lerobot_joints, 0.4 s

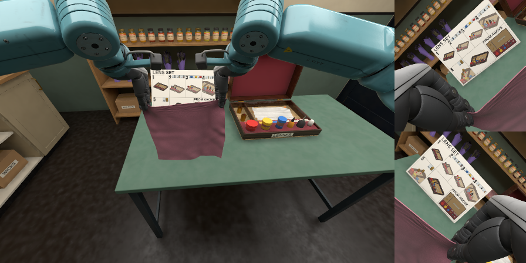R joints 108 32 -81 107 -110 91 -108, 504 -104 368, 1 0 -100, 100 0 1, 0, tips 13 39 125, 19 51 126, 4 49 124. L joints 114 33 -89 107 74 -86 74, 504 108 368, 0 0 -100, -100 0 0, 0, tips 15 -41 125, 23 -47 125, 5 -47 126. Torso joints 372. Base. Head -5 42. Camera 130 -6 595, 74 -6 -67, -9 -100 0
{"right_j1.pos": 108.2, "right_j2.pos": 32.4, "right_j3.pos": -81.4, "right_j4.pos": 106.6, "right_j5.pos": -110.4, "right_j6.pos": 91.2, "right_j7.pos": -107.6, "right_grip.pos": 0, "right_thumb_x.pos": 13.2, "right_thumb_y.pos": 39.0, "right_thumb_z.pos": 125.4, "right_index_x.pos": 18.8, "right_index_y.pos": 50.6, "right_index_z.pos": 125.6, "right_middle_x.pos": 3.7, "right_middle_y.pos": 49.0, "right_middle_z.pos": 124.4, "left_j1.pos": 114.4, "left_j2.pos": 33.0, "left_j3.pos": -88.9, "left_j4.pos": 106.5, "left_j5.pos": 73.7, "left_j6.pos": -86.3, "left_j7.pos": 74.0, "left_grip.pos": 0, "left_thumb_x.pos": 15.0, "left_thumb_y.pos": -40.7, "left_thumb_z.pos": 124.7, "left_index_x.pos": 23.2, "left_index_y.pos": -47.1, "left_index_z.pos": 124.7, "left_middle_x.pos": 4.8, "left_middle_y.pos": -46.8, "left_middle_z.pos": 125.6, "t1.pos": 371.5, "forward.pos": 0.0, "left.pos": 0.0, "turn_left.pos": 0.0, "pan.pos": -4.9, "tilt.pos": 42.0}

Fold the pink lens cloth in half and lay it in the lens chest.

{"right_j1.pos": 108.1, "right_j2.pos": 32.4, "right_j3.pos": -81.4, "right_j4.pos": 106.5, "right_j5.pos": -110.4, "right_j6.pos": 91.2, "right_j7.pos": -107.8, "right_grip.pos": 0, "right_thumb_x.pos": 16.8, "right_thumb_y.pos": 62.0, "right_thumb_z.pos": 115.8, "right_index_x.pos": 19.6, "right_index_y.pos": 34.1, "right_index_z.pos": 118.6, "right_middle_x.pos": 4.3, "right_middle_y.pos": 44.4, "right_middle_z.pos": 122.1, "left_j1.pos": 114.3, "left_j2.pos": 33.0, "left_j3.pos": -89.0, "left_j4.pos": 106.4, "left_j5.pos": 73.7, "left_j6.pos": -86.3, "left_j7.pos": 73.8, "left_grip.pos": 0, "left_thumb_x.pos": 17.0, "left_thumb_y.pos": -60.7, "left_thumb_z.pos": 116.7, "left_index_x.pos": 19.7, "left_index_y.pos": -35.4, "left_index_z.pos": 119.7, "left_middle_x.pos": 4.7, "left_middle_y.pos": -40.6, "left_middle_z.pos": 122.3, "t1.pos": 371.5, "forward.pos": 45.6, "left.pos": -86.9, "turn_left.pos": -0.2, "pan.pos": -4.8, "tilt.pos": 42.0}
